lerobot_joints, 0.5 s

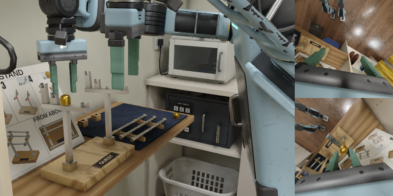R joints 104 -2 -81 58 89 -99 113, 521 43 256, -1 1 -100, 80 60 0, 33. L joints 140 51 -105 127 -61 88 -108, 321 206 335, 0 0 -100, 0 100 0, 110. Torso joints 504. Base. Camera 181 787 462, 16 -95 -28, -98 -17 2
{"right_j1.pos": 104.1, "right_j2.pos": -2.3, "right_j3.pos": -81.4, "right_j4.pos": 58.1, "right_j5.pos": 89.2, "right_j6.pos": -98.6, "right_j7.pos": 113.4, "right_grip.pos": 30, "left_j1.pos": 140.2, "left_j2.pos": 50.6, "left_j3.pos": -105.5, "left_j4.pos": 126.8, "left_j5.pos": -61.4, "left_j6.pos": 88.3, "left_j7.pos": -107.5, "left_grip.pos": 100, "t1.pos": 503.5, "forward.pos": 0.0, "left.pos": 0.0, "turn_left.pos": 0.0}

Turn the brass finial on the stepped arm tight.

{"right_j1.pos": 104.3, "right_j2.pos": -2.5, "right_j3.pos": -80.6, "right_j4.pos": 57.7, "right_j5.pos": 89.1, "right_j6.pos": -99.6, "right_j7.pos": 56.6, "right_grip.pos": 30, "left_j1.pos": 140.0, "left_j2.pos": 50.6, "left_j3.pos": -105.6, "left_j4.pos": 126.8, "left_j5.pos": -61.5, "left_j6.pos": 88.2, "left_j7.pos": -107.6, "left_grip.pos": 100, "t1.pos": 504.1, "forward.pos": 0.0, "left.pos": 0.0, "turn_left.pos": 0.0}
